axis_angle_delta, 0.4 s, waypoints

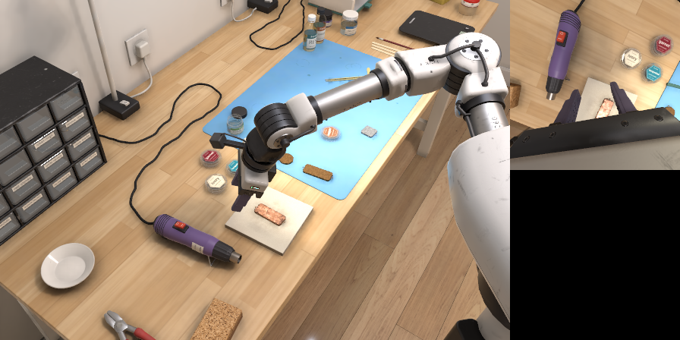R 592 370 106, 14 31 -94, 98 -14 10, 55. Camera -66 450 886, 67 -12 -73, -17 -99 0

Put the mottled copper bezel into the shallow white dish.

position: 0.6 -6.4 -1.4; rotation: 0.32 0.04 -0.95 28.9
